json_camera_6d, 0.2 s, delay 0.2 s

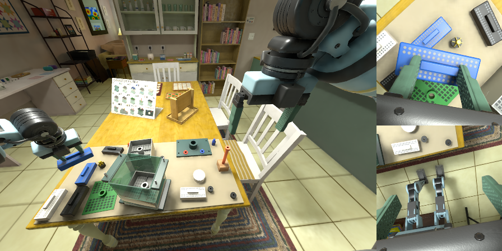R 164 3 298, 0 78 62, 100 -5 7, 110. L -471 117 510, -24 58 78, 75 -40 52, 49. Base. Camera 618, 0 -78 -62
{"right": {"position": [0.164, 0.003, 0.298], "rotation": [-0.088, -0.619, 0.781, 0.996, -0.052, 0.072], "gripper": 0.110}, "left": {"position": [-0.471, 0.117, 0.510], "rotation": [-0.615, -0.712, 0.338, 0.752, -0.402, 0.522], "gripper": 0.049}, "base": [0.000, 0.000, 0.000]}

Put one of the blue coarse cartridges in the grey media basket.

{"right": {"position": [0.164, 0.003, 0.298], "rotation": [-0.088, -0.619, 0.780, 0.996, -0.052, 0.071], "gripper": 0.110}, "left": {"position": [-0.380, 0.085, 0.468], "rotation": [0.091, -0.848, 0.523, 0.995, 0.063, -0.071], "gripper": 0.039}, "base": [0.000, 0.000, 0.000]}
